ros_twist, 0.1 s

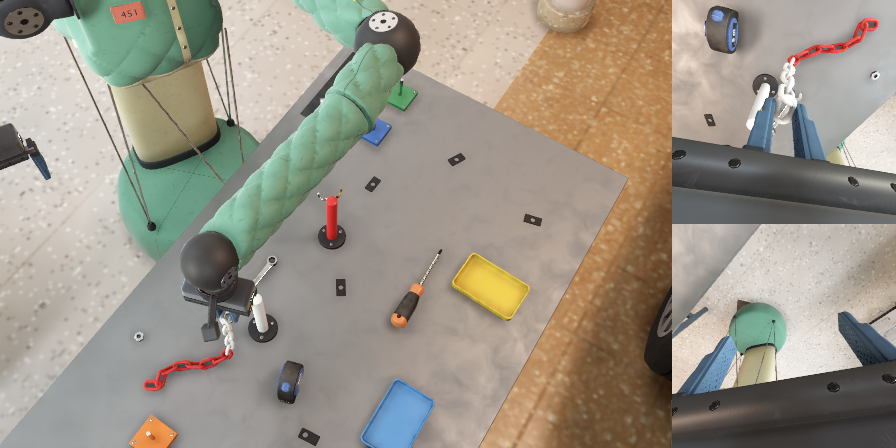R 526 -369 335, 0 0 -100, 0 -100 0, 110. L 851 -125 204, 0 0 -100, -67 -74 0, 20. Base. Camera 1349 -173 1397, -42 22 -88, 45 89 1

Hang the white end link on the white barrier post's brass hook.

right_twist: {linear: {x: 0.000, y: 0.000, z: 0.000}, angular: {x: 0.00, y: 0.00, z: 0.00}}
right_gripper: {position: 0.110}
left_twist: {linear: {x: 0.006, y: 0.017, z: -0.017}, angular: {x: 0.00, y: 0.00, z: 0.00}}
left_gripper: {position: 0.000}
cmd_vel: {linear: {x: 0.000, y: 0.000}, angular: {z: 0.00}}
